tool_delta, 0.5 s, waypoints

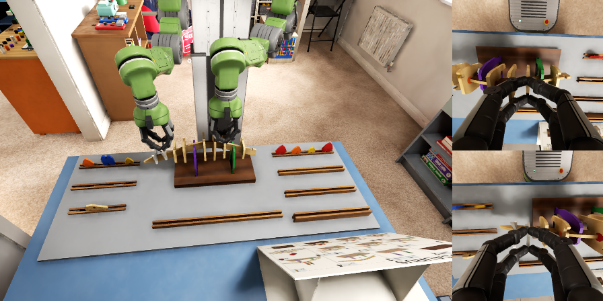R -184 531 514, 6 100 0, 99 -6 11, 0, tips 18 -7 146, 18 8 147, -18 8 147, -18 -6 147. L 12 514 535, 0 100 0, 99 0 12, 0, tips 18 3 145, 18 -6 146, -18 -5 146, -18 5 146. Base. Camera 698, 3 74 68, 100 -4 0

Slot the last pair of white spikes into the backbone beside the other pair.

R499504508t500515493i500478488m500476487r500523487 L500500504500500500500t500475484i500537474m500538472r500462473 B500500500
